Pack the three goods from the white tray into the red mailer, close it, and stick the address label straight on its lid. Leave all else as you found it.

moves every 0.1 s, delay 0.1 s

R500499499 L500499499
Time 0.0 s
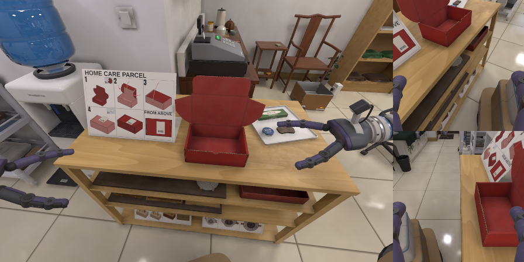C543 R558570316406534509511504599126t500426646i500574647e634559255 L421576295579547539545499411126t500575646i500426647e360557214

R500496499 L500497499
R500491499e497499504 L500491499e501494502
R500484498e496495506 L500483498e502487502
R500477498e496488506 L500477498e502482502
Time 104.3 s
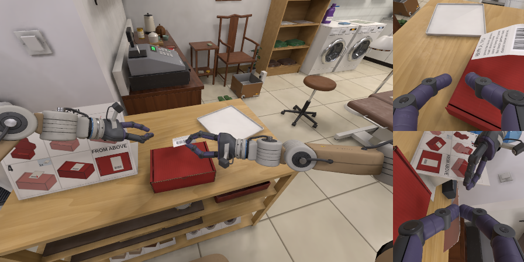C543 R491591333405515527493405530000t500495645i500506646e610566295 L454591345565556551562500421016t500516646i500484647e388563261

hold
hold
hold
R500506498 L507509497500503500500t500499500i500501500
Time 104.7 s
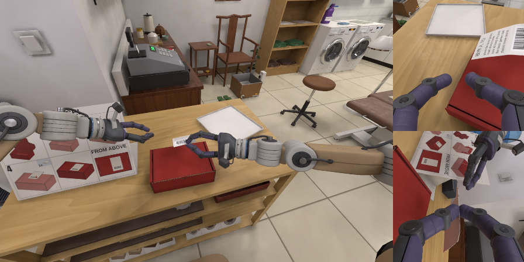C543 R492591333405515527493405530000t500495645i500506646e610566295 L454591346565556551562500422016t500516646i500484647e388563261

R499514498 L515520495500506500500
R499519498 L521528494500509501500
R500520497 L524531493499511501500
R500519497 L523528494499509500500
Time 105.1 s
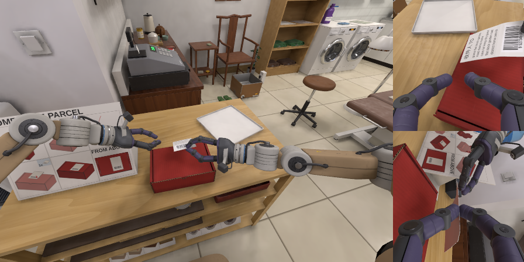C543 R491598332405515527493405530000t500495645i500506646e609569294 L461601344569557544554500416014t500515646i500485647e392566262

R500515498 L518521497500506500500
R499508498 L509511498
hold
hold
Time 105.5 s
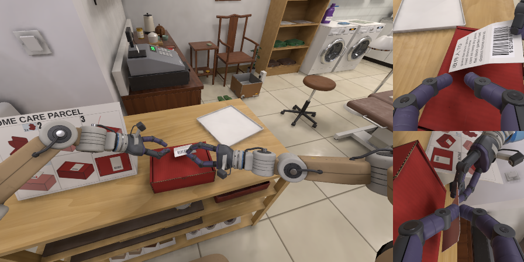C543 R491603332405515527493405530000t500495645i500506646e607572293 L467609343572557538547499412014t500515646i500485647e398568265

hold
hold
hold
R500499499 L501498499
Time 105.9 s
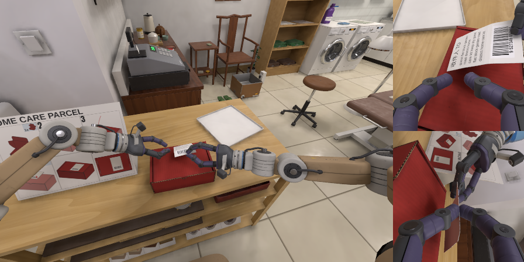C543 R491603332405515527493405530000t500495645i500506646e607572293 L467609343572557538547500412014t500515646i500485647e398568265

R501499499
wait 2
R499498498
hold
R499501499 L501498499
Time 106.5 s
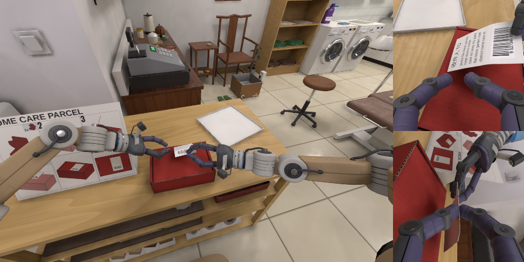C543 R492603332405515527493405530000t500495645i500506646e608572293 L468609343572557538547500412014t500515646i500485647e398568265

R500504499 L504498499
R500507498 L507498500
R500509498 L510498500
R500509499495501498500 L512499501
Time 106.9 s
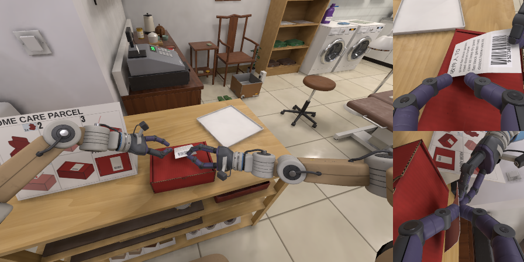C543 R492606332405515527493405530000t500495645i500506646e607573293 L470608344572557538547500412014t500515646i500485647e399568266

R500508499485500496500 L515500501
R499507500475500495500 L517502502
R499507500469500493500 L520506502
R499506499470500493500e493485516 L518510502
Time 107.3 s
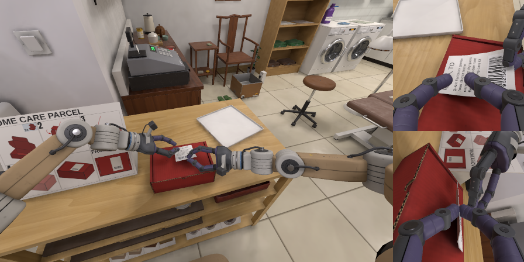C543 R492610332406527521488417554000t500495645i500506646e606572294 L477609345572557538547499412014t500515646i500485647e404568268

R500505499476500494500 L514513501
R500504499484500496500 L509514500
R499502499493500498500 L504513499
R499501498 L502510498
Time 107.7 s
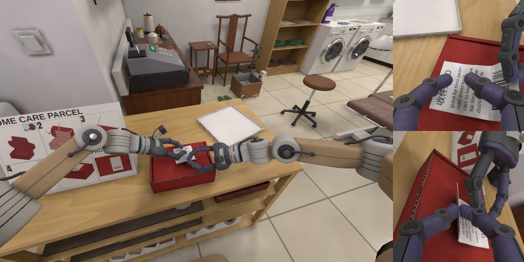C543 R492613332409539511483438577000t500495645i500506646e604568299 L482616346572557538547499412014t500515646i500485647e410570269

L501508498
L500506499
L499505498
L499506498
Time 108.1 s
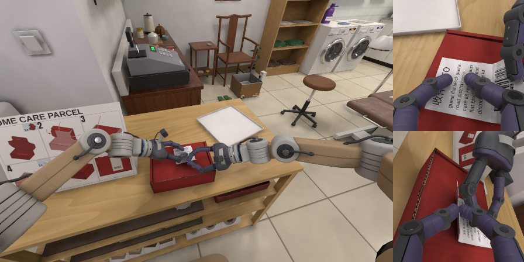C543 R492614332409539511483438577000t500495645i500506646e603568299 L483619346573557538547499412013t500515646i500485647e411571269

L499506498
L499507498t500501501
hold
hold
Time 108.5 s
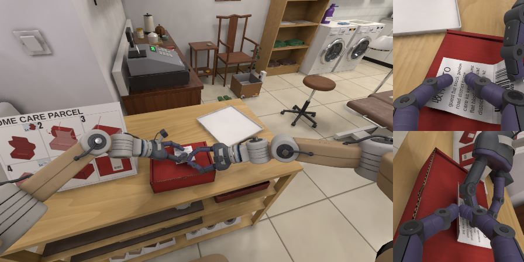C543 R492614332409539511483438577000t500494645i500506646e603568299 L483619347573556539547500412013t500515646i500486646e412571269

R499497499497500499500t500506498i500490496
R499496500493500498500t500499500i500499500 Li500499501
R499496501489499498500t500498500i500502500
R499498501487499498500t500496500i500504500
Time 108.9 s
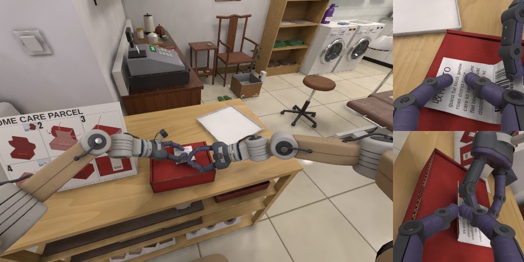C543 R492614333410542508482444581000t500493646i500507647e603567300 L483619347573556539547500412013t500515646i500486646e412571269

R499499501486500497500t500492500i500508500
R499500500485500496500t500491500
R499501500485500496500t500492500 Li500498502
R499501499484500496500
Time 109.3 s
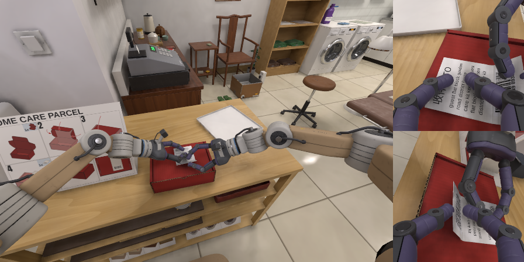C543 R492615333411546498479464591011t500485646i500513646e599565303 L483619347573556539547500412013t500516646i500486646e412571269

R499501498485500496500t500496500 Li500497502
R499500498487500497500
R500500498488500497500t500498501
R500500497490500497500 Li500496502
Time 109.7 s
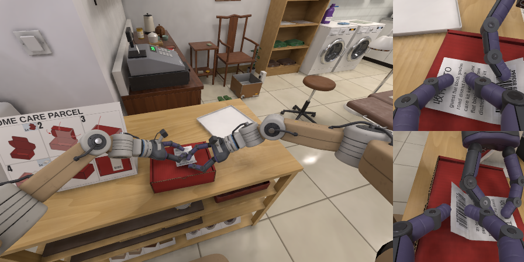C543 R492616333414549488478485596015t500483645i500515647e595564306 L483619347573556539547500412013t500516646i500487646e412571269

R500499497494500498500
R500499497 Li500495502
R500499498500500500500t500500501
R500499498t500502500 Li500495502
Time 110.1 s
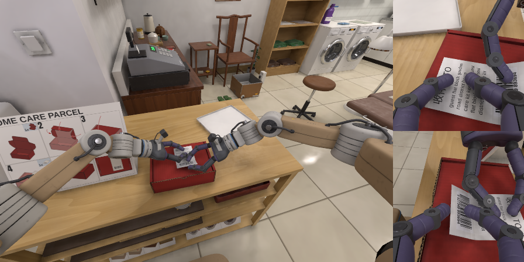C543 R492616332415550484478493597016t500482646i500515647e593564308 L483619347573556539547500412013t500516646i500486646e412571269

R500498497t500503500 Li500495502
R501498495 Li500494502
R502497493502500500500
R502495491504500501500
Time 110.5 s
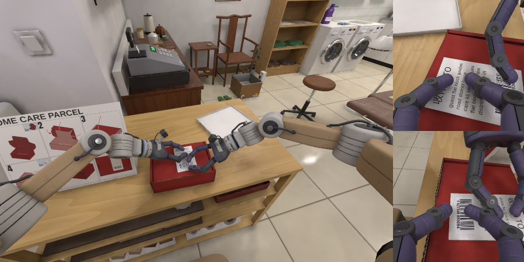C543 R492616331415550484478493597013t500484646i500515647e594564307 L483619347573556539547500412013t500516646i500486646e412571269

R502492488505500502500
R502490486506500502500 Li500494502
R502492490505500501500
Li500493503
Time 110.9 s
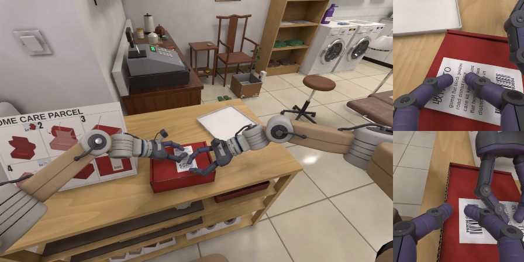C543 R493613326414549488478485596013t500485646i500515647e599564304 L483619347573556539547500412013t500515646i500486646e412571269

hold
R499499500
R501497500t500494500i500506500 L499506498
R508487500t500482500i500518500e507489500 L499502498
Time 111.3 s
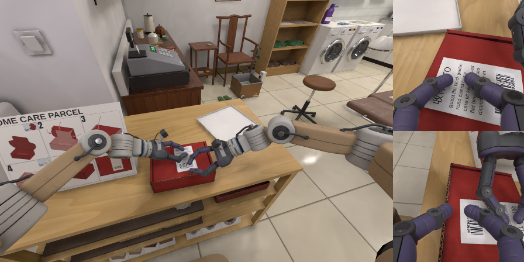C543 R493612326414549489478484596014t500484646i500515647e600564304 L483619347573556539547500412013t500515646i500486646e412571269

R517477501t500481500i500520500 L499497497
R527473503 L500492492i500492503
R534473504 L502488487
R538475504 L504490479499500500500i500502499
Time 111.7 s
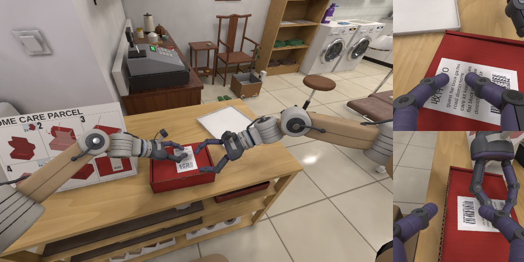C543 R502604327414549489479484596052t500465646i500534647e606558302 L483617345572557538547500412020t500516646i500480649e410572268

R541479504 L504494474498500500500i500505498e487508491
R542482505 L504501476498500499500i500506498
R541485505 L503506481498501499500
R535488504 L502508489
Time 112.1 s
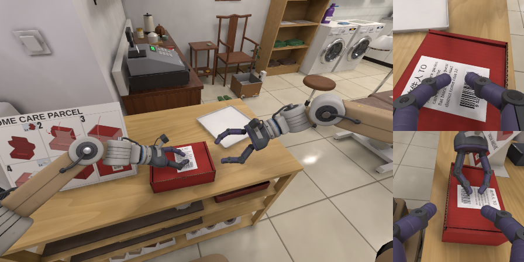C543 R520595330414549489479484596054t500464646i500536647e617551295 L485616336572558537547497412015t500516647i500484647e405576264

R529490504 L500509495
R515494501 L499507497
L499506498
R499499499 L499506497500500500500
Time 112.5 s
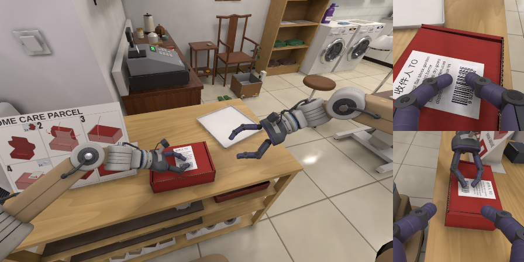C543 R530592331414549489478484596054t500464646i500536647e621547291 L486619334573558537547497412014t500516647i500485647e405578262

L499505497501500501500
L499505497504500502500
L499505496506500502500
L499505496504500502500i500499501
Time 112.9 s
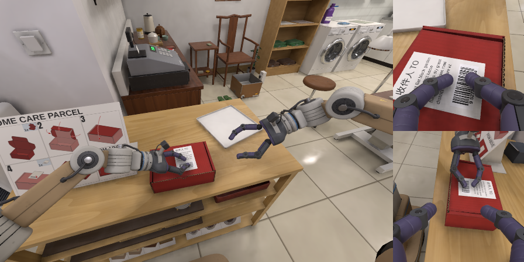C543 R530592332414549489478484596054t500464646i500536647e621547291 L486619334573556540547502412013t500516646i500486646e404579261

hold
Lt500501500
hold
L498503498t500507500i500495499
L497492498497500501500t500521500i500480499
L494478497495500500500t500528500i500473499
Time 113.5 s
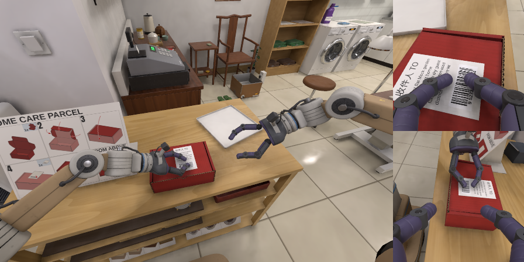C543 R530592332414549489478484596054t500464646i500536647e621547291 L486619334572555541547504412014t500515645i500485647e404580260

L487468493t500519500i500480500
L478468488499500500500t500504500i500494500
L471471486499501500500t500497500
L467475485i500503500e473486491
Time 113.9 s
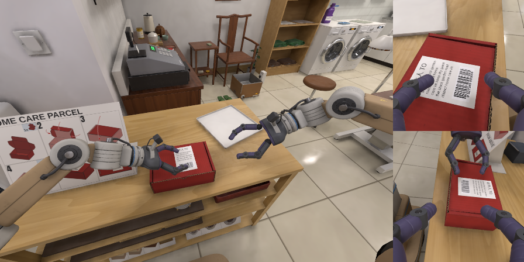C543 R530592331414549489478484596054t500464646i500536647e621547291 L480609331572557539548500412062t500540646i500461646e398576260

L465479484t500498500e472487488
L464482484e473490485
L464485483e474491483
L464486483
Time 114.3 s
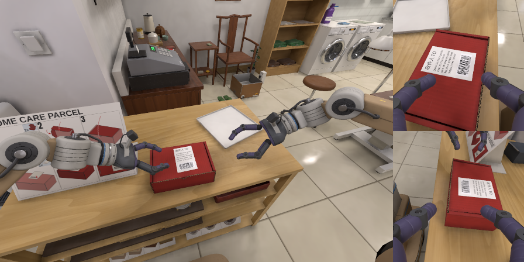C543 R530593331414549489478484596054t500464646i500536647e621547291 L466600325572558539547500412056t500536646i500464646e386572254

L468489486
L475492489
L485495493
hold
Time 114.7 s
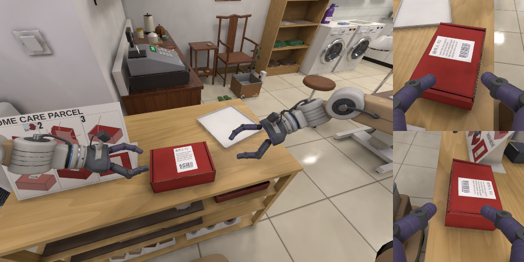C543 R530592332414549489478484596054t500464646i500536647e621547291 L453596319572558538547500412055t500536646i500464646e377568247

hold
hold
hold
hold
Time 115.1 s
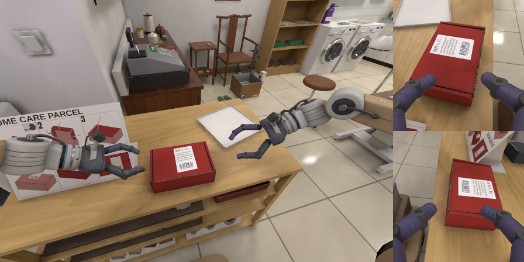C543 R530592332414549489478484596054t500464646i500536647e621547291 L452595319572558538547500412055t500536646i500464646e377568246

hold
hold
hold
hold
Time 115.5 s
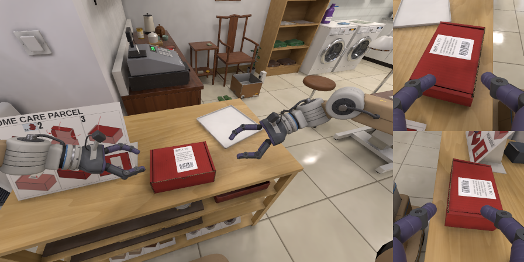C543 R530592332414549489478484596054t500464646i500536647e621547291 L452595319572558538547499412055t500536646i500464646e377568246

hold
hold
hold
hold
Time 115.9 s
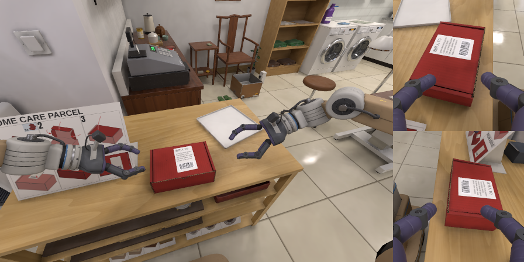C543 R530592332414549489478484596054t500464646i500536647e621547291 L452595319572558538547499412055t500536646i500464646e377568246

done
